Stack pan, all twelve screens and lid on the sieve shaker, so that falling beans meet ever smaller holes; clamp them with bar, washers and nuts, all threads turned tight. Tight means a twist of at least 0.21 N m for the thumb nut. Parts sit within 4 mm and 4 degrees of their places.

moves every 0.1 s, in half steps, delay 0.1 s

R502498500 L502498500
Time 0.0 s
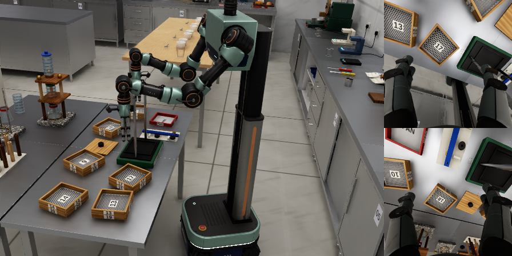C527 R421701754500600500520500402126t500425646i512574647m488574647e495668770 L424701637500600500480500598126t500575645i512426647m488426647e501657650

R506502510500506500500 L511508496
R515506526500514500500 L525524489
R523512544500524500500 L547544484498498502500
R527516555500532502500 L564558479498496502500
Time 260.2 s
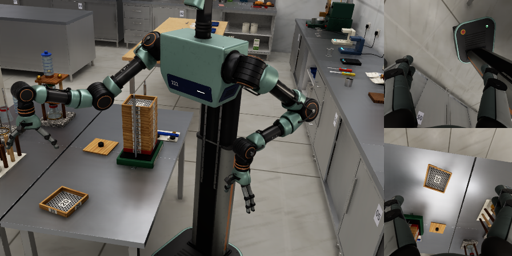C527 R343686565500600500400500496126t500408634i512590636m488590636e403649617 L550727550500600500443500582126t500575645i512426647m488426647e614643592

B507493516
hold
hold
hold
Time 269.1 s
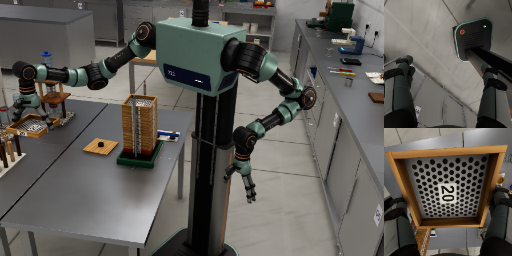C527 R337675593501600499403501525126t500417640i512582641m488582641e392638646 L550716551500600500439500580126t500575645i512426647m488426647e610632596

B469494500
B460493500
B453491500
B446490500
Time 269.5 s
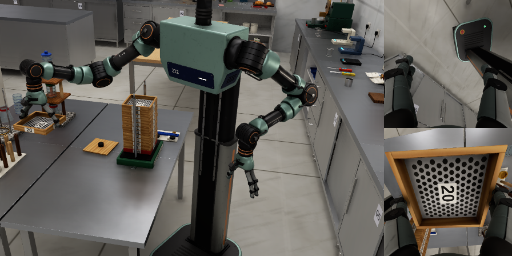C527 R342675603501600500403501525126t500417640i512582641m488582641e397637658 L555716561500600500439500580126t500575645i512426647m488426647e616632607

B440489500
B435488501
R503496503 B432487501
B432487500
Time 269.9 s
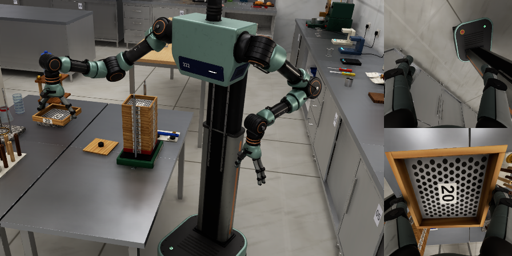C527 R353675626501600500403501525126t500417640i512582641m488582641e408638680 L566716584500600500439500579126t500575645i512426647m488426647e627632630

B431487500
B432487500
B435488500
B439489500
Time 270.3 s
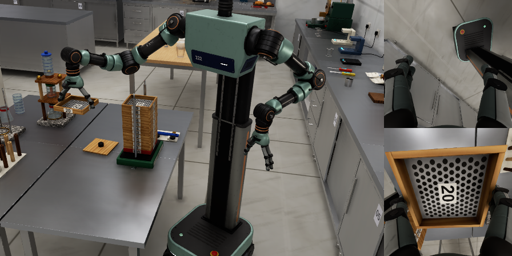C527 R367675653501600499403501525126t500417640i512582641m488582641e421638707 L580716612500600500439500579126t500575645i512426647m488426647e640632657

B444489501
B451490501
B458492500
B466494500
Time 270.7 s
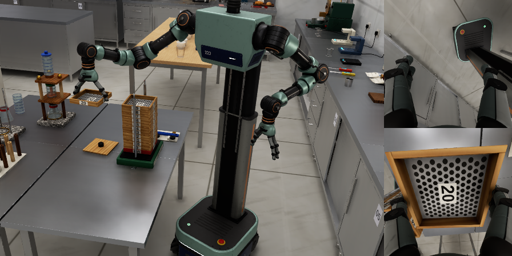C527 R378674675500600499403501525126t500417640i512582641m488582641e432638729 L591716634500600500439500579126t500575645i512426647m488426647e651632679

B475496500
R500500492502500500500 B485497500
hold
hold
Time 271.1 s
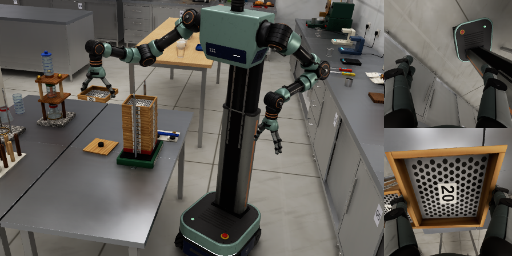C527 R383674686500600499403500525126t500417640i512582641m488582641e437638739 L596716645500600499439500579126t500575645i512426647m488426647e656632690

hold
hold
hold
hold
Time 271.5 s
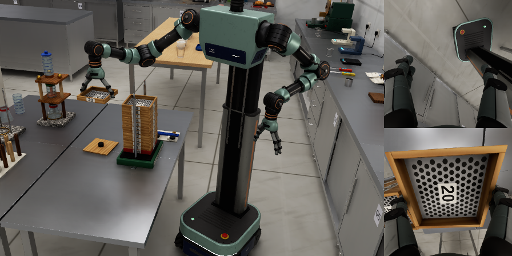C527 R382675685500600500403500525126t500417640i512582641m488582641e437638739 L595716644500600500439500579126t500575645i512426647m488426647e656632689

R522496513500498502500
R541498519500494502500
R563498528500492500500
R578498536500490500500
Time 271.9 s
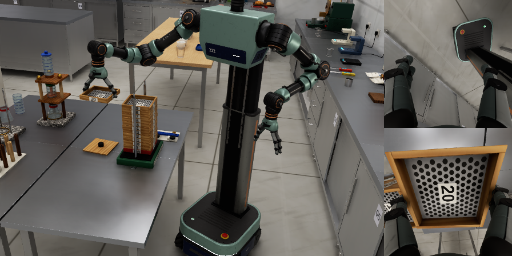C527 R386675687499600500403499523126t500417640i512582641m488582641e438638744 L596716644500600500439500579126t500575645i512426647m488426647e656632689

R586498539500490500500
R586498535500492500500
R586498527
R587500515498498498500
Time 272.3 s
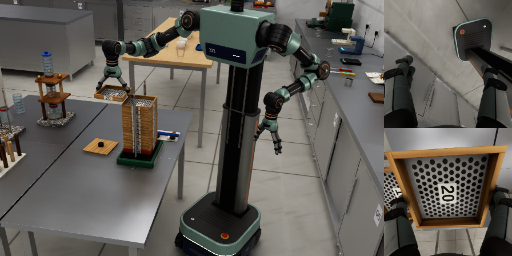C527 R403675695498600500401498517126t500417640i512582641m488582641e440631764 L596716644500600500439500579126t500575645i512426647m488426647e656632690

R584500502
R583498494
R582498489500500498500
R578500489
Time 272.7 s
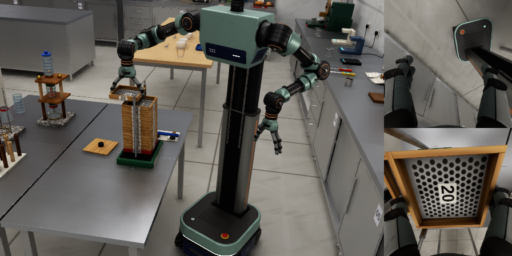C527 R420676696499600499401499516126t500417640i512582641m488582641e440623773 L596716644500600500439500579126t500575645i512426647m488426647e656632690

R566500490
R549500492
R525498497
R508498500
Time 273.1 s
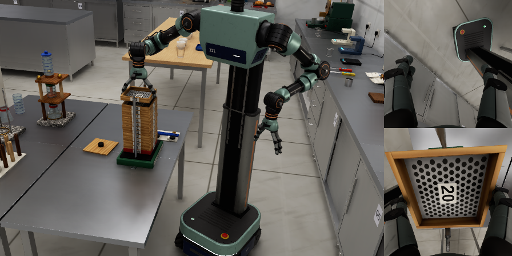C527 R434676694499600500401499516126t500417640i512582641m488582641e446633771 L596716644500600500439500579126t500575645i512426647m488426647e656632690

hold
hold
hold
hold
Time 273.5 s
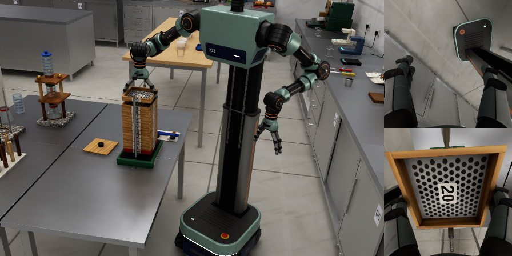C527 R435676694500600500401500516126t500417640i512582641m488582641e446634771 L596716644500600500439500579126t500575645i512426647m488426647e656632690

hold
hold
R500498498
hold
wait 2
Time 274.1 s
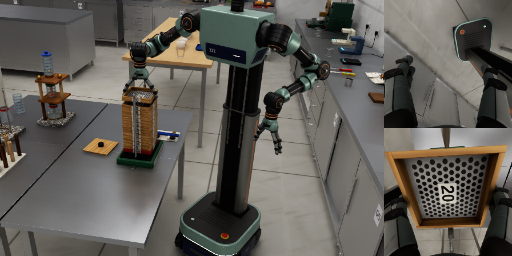C527 R435676694500600500401500516126t500417640i512582641m488582641e447635770 L596716644500600500439500579126t500575645i512426647m488426647e656632690

R500504500
R500512498
R500516498
R500514500
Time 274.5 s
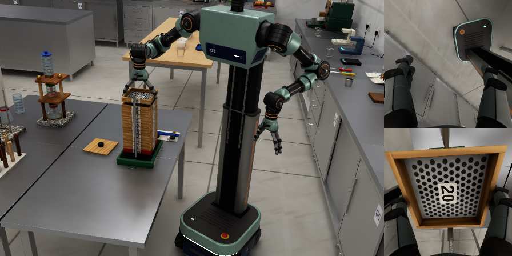C527 R435678693500600500401500516126t500417640i512582641m488582641e448636770 L596716644500600500439500579126t500575645i512426647m488426647e656632690

R500510500
R502508500
R502508500
R502508500
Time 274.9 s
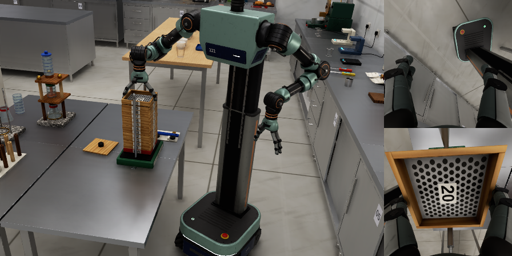C527 R434681693500600500401500516126t500417640i512582641m488582641e450639769 L596716644500600500439500579126t500575645i512426647m488426647e656632690

hold
hold
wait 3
R500502500t500515506i500488505m500488505
Rt500501500i500500501m500500501
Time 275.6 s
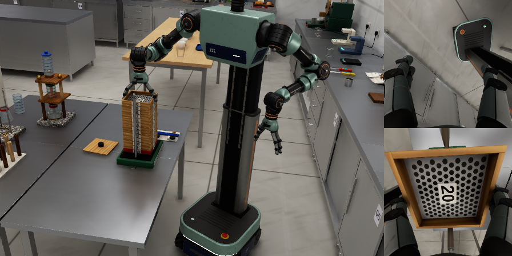C527 R435682693500600500401500516126t500417640i512582641m488582641e451640769 L596716644500600500439500579126t500575645i512426647m488426647e656632690

Rt500499499i500501499m500501499
Rt500498498i500502498m500502498
Rt500497498i500503498m500503498
Rt500493495i500506495m500506495
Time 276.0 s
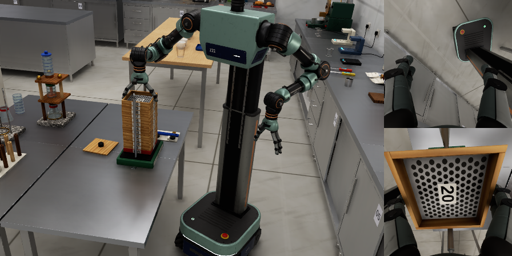C527 R434682693500600500401500516126t500414638i512585640m488585640e451640769 L596716644500600500439500579126t500575645i512426647m488426647e656632690

Ri500506496m500506496
Rt500496497i500503497m500504497
Rt500499500
hold
Ri500501500
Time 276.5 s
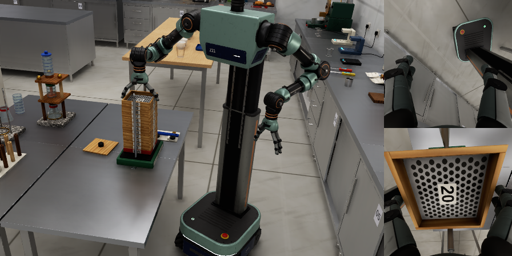C527 R434682693500600500401500516126t500408634i512590636m488590636e451640769 L596716644500600500439500579126t500575645i512426647m488426647e656632690

R500496500
R502486500
R502466500
R494454501
R481456504
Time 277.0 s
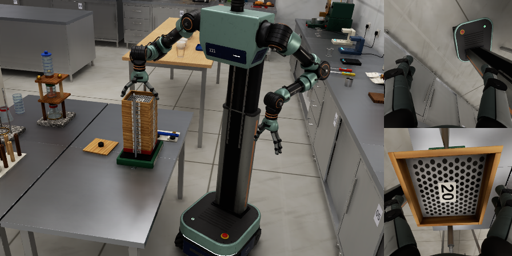C527 R435679693500600500401500516126t500408635i512591636m488590636e449638770 L596716644500600500439500579126t500575645i512426647m488426647e656632690

R459470507
R436486511
R422494511
R413498514
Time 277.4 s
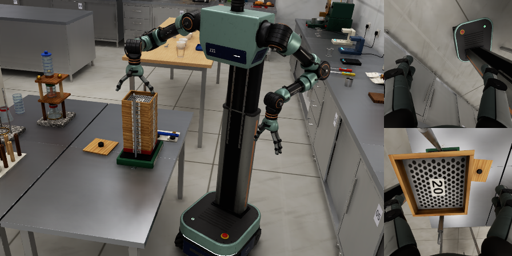C527 R426673695500600500401500516126t500408635i512591636m488590636e440624772 L596716644500600500439500579126t500575645i512426647m488426647e656632690

R413500514
R413498516
R412498520500504502500
R407498525502508502500
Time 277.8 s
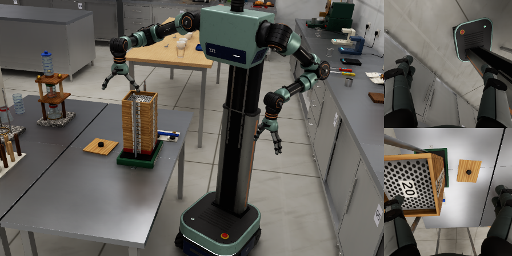C527 R407673698500600500401500516126t500408635i512591636m488590636e437620771 L596716644500600500439500579126t500575645i512426647m488426647e656632690

R408500535502510500500
R416502547500514500500
R431516561500516502500
R456538572500516502500
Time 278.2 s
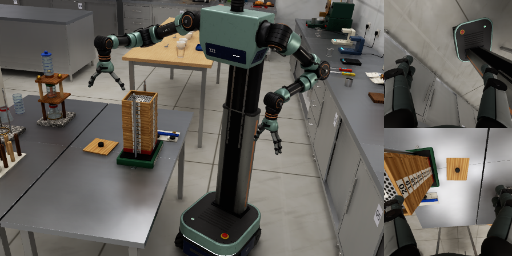C527 R388673705501600500403501523126t500408635i512591636m488590636e435620768 L596716644500600500439500579126t500575645i512426647m488426647e656632689

R477556575502514502500
R491562568502512502500
R497562553500510502500
R498550526500508500500
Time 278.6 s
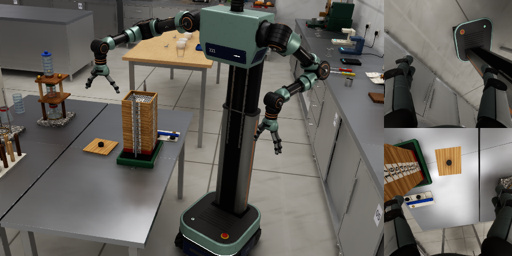C527 R381684720500600500406500533126t500408635i512591636m488590636e436610775 L596716644500600500439500579126t500575645i512426647m488426647e656632689

R499542504500506500500
R502536482500506500500
R503526478
R503510484500502502500
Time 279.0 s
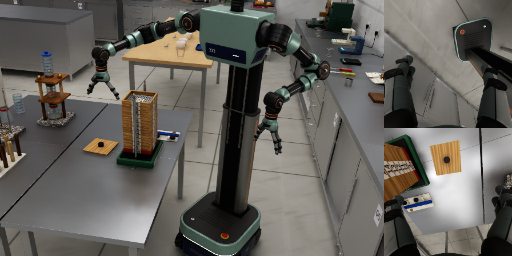C527 R380694722500600500408500538126t500408635i512591636m488590636e438619774 L596716644500600500439500579126t500575645i512426647m488426647e656632690

R503500497
hold
hold
hold
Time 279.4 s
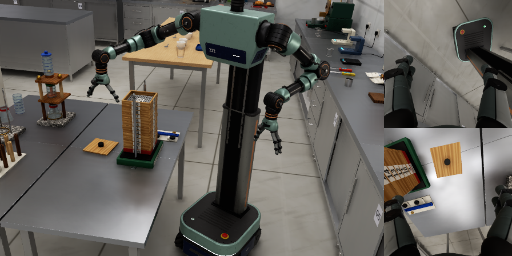C527 R380696721500600500408500539126t500408635i512591636m488590636e439622772 L596716644500600500439500579126t500575645i512426647m488426647e656632690

hold
B501499504
B502495515
B503490531
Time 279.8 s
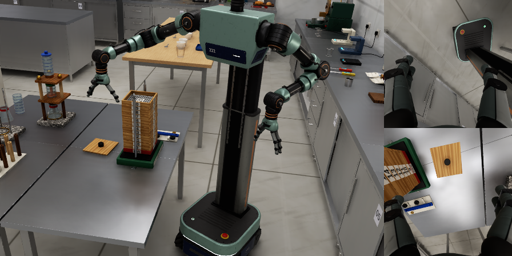C527 R380696720500600500408500539126t500408635i512591636m488590636e439622772 L596716644500600500439500579126t500575645i512426647m488426647e656632690

B504485546
B505482558
B507479567
B507478571
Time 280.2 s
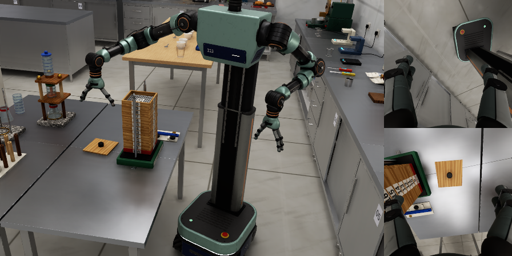C527 R375695700499600500404500527126t500408635i512591636m488590636e427622759 L599716651500600500430500571126t500575645i512426647m488426647e652632704

B507478570
B507479567
B506482558
B504486545
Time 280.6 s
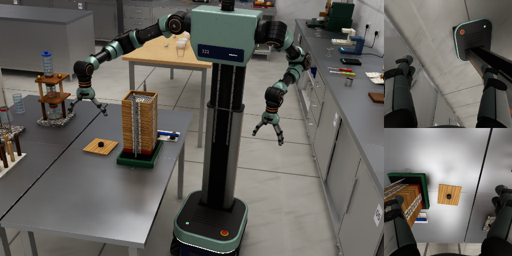C527 R372696665500600500400500507126t500408635i512591636m488590636e410622734 L600716664500600500416500555126t500575645i512426647m488426647e642632726

B502491531
B501496515
hold
hold
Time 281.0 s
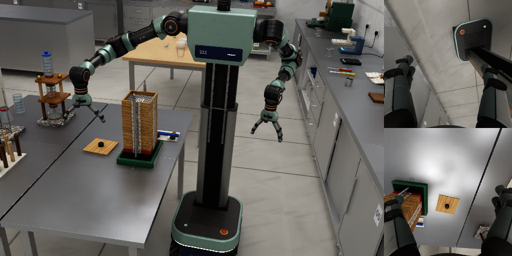C527 R373696648500600500400500497126t500408635i512591636m488590636e404622720 L600716670500600500411500546126t500575645i512426647m488426647e636632736

hold
hold
hold
hold
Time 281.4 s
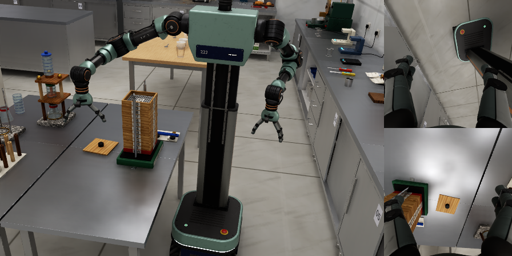C527 R373695649500600500400500497126t500408635i512591636m488590636e405622721 L601716670500600500412500547126t500575645i512426647m488426647e636632736

hold
hold
R504512517500502500500t500503502i500497502m500498501
R504532538500506500500t500511508i500489508m500490508
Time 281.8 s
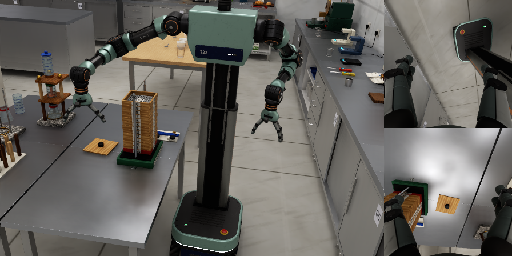C527 R373696649500600500400500497126t500408635i512591636m488590636e405622721 L600716670500600500412500547126t500575645i512426647m488426647e636632736

R506550559500508500500t500512508i500488508m500489508
R505564573500510500500t500512508i500488508m500489508
R505570581500512500500t500512505i500487506m500486506
R506572583500512500500t500510503i500488503m500486504
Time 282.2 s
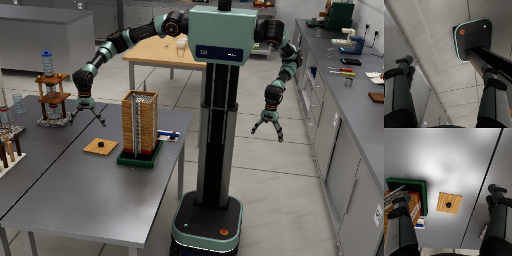C527 R374706660500600500400500502126t500419642i512580643m488581643e404617727 L600716670500600500412500547126t500575645i512426647m488426647e636632736

R507572581500512500500t500508501i500488502m500487502
R507574581500512500500i500487500m500488500
R509574582500512500500t500502500i500488500m500489500
R507574581500512500500t500505500i500489500m500489500
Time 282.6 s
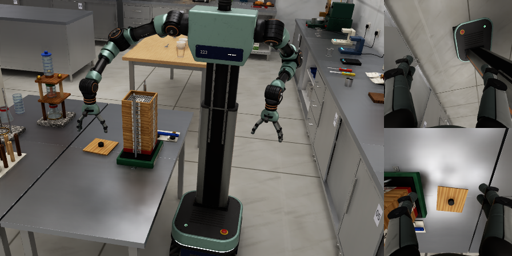C527 R374722677500600500401500511117t500430646i512565647m488565647e405617734 L600716670500600500412500547126t500575645i512426647m488426647e636632736

R507572581500512500500t500510500i500489500m500488500
R507572581500512500500t500511500i500488500m500488500
R507570579502512500500t500510500i500489500m500488500
R506566575502512502500t500509500i500488500m500488500
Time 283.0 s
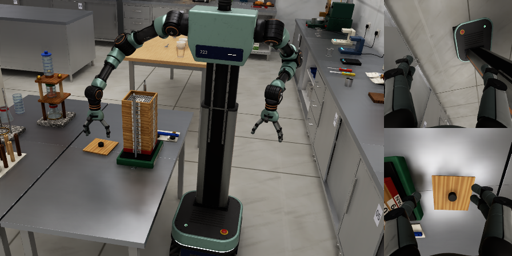C527 R376738695500600500402500520094t500439646i512551647m488551647e412625740 L600716670500600500412500547126t500575645i512426647m488426647e636632736

R504552558500508502500t500509500i500488500m500488500
R504536540500506500500t500509500i500488500m500488500
R504518519t500510500i500495500m500495500
Rt500510500i500495500m500495500
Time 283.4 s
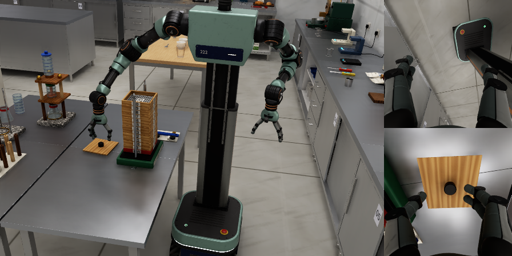C527 R376749708500600500404500527070t500450646i512537647m488537647e418633742 L600716670500600500412500547126t500575645i512426647m488426647e636632736

Rt500510500i500496500m500496500
Rt500511500
R500498500t500503499i500496499m500497499
Rt500512498i500489498m500489498
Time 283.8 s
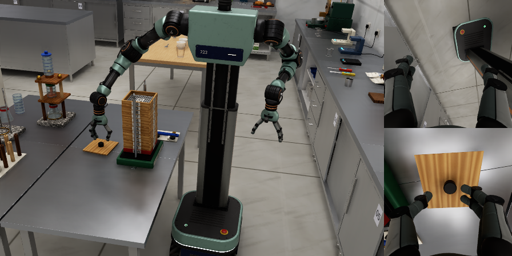C527 R377750708500600500404500527053t500462646i512532647m488532647e419633742 L600716670500600500412500547126t500575645i512426647m488426647e636632736

Rt500501500i500499500m500499500
Rt500511498i500494499m500494499
R502500498t500499501i500505501m500505501
R500510498
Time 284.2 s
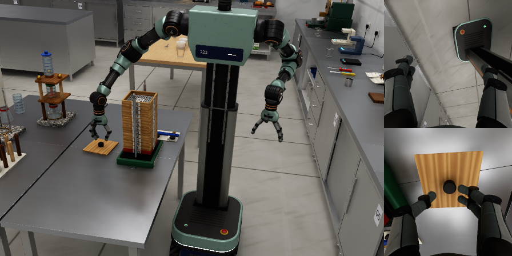C527 R376750708500600500404500527041t500469645i512527646m488527646e419634742 L600716670500600500412500547126t500575645i512426647m488426647e636632736

R500524498
R500532498
R500532498
R500530500
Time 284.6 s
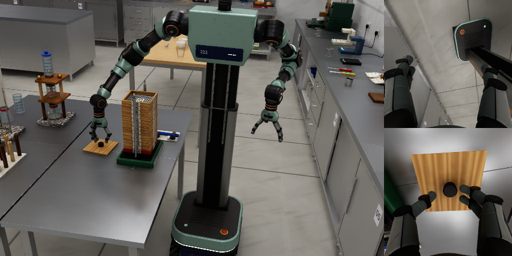C527 R376755708500600500404500527045t500468646i512530647m488530647e421638739 L600716670500600500412500547126t500575645i512426647m488426647e636632736

R500526500
R502516500
hold
hold
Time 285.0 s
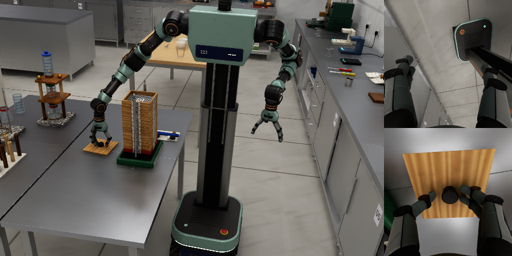C527 R376760708500600500404500527045t500468646i512530647m488530647e424644734 L600716670500600500412500547126t500575645i512426647m488426647e636632736

Rt500505500i500496500m500496500
Ri500495500m500495500
Rt500506500
Rt500506500i500495500m500495500
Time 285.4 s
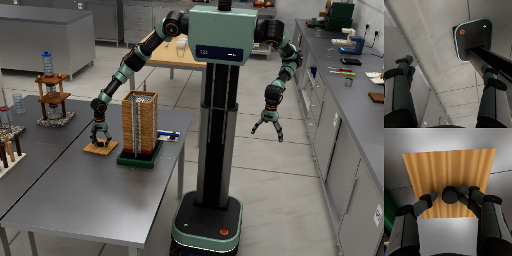C527 R376760708500600500404500527039t500471646i512527647m488527647e424644734 L601716670500600500412500547126t500575645i512426647m488426647e636632736

Rt500506500i500495500m500495500
Rt500506500i500495500m500495500
Rt500506500i500495500m500500499
Rt500506500i500501500m500501500
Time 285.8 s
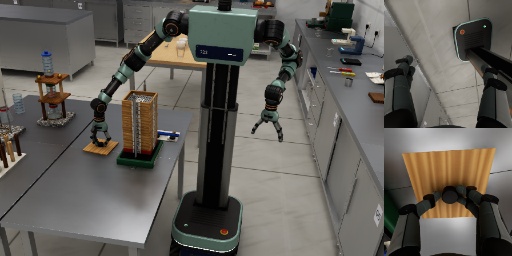C527 R376760708500600500404500527028t500478646i512523647m488523647e424644734 L600716670500600500412500547126t500575645i512426647m488426647e636632736

Rt500503500i500501500
Rt500510496i500491497m500491498
Rt500520490i500480493m500481494
Rt500527485i500474490m500475491
R500494498
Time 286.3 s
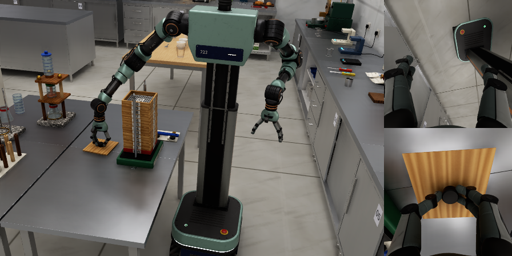C527 R376760708500600500404500527023t500482645i512522646m488523646e424644734 L600716670500600500412500547126t500575645i512426647m488426647e636632736

R499474496t500527486
R494448489
R484426470
R476414450500498500500
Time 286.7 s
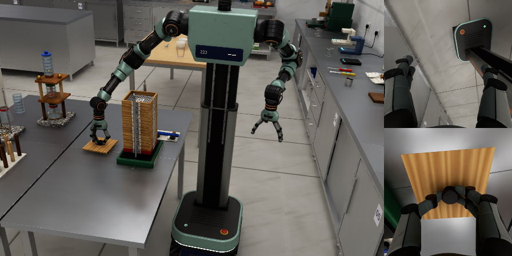C527 R376755707500600500404500527022t500482645i512521646m488522646e422640738 L600716670500600500412500547126t500575645i512426647m488426647e636632736

R469410436
R464414431500496500500
R462416428
R462416428
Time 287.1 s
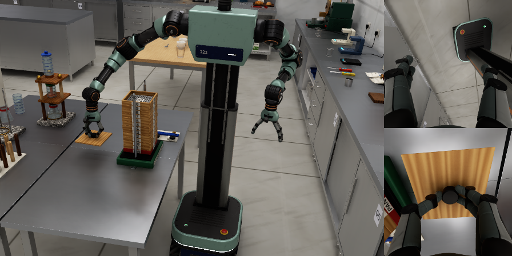C527 R369738695500600500403500525022t500482645i512521646m488522646e412628737 L600716670500600500412500547126t500575645i512426647m488426647e636632736

R462414428500498500500
R462416428500496500500
R462416428
R462414428
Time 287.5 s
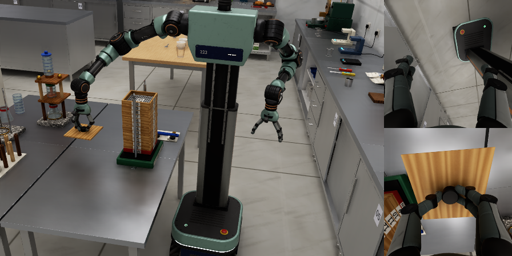C527 R361721680500600500403500524022t500482645i512521646m488522646e406621731 L600716670500600500412500547126t500575645i512426647m488426647e636632736

R462414428500498500500
R464418431
R466420433500496502500
R467422435
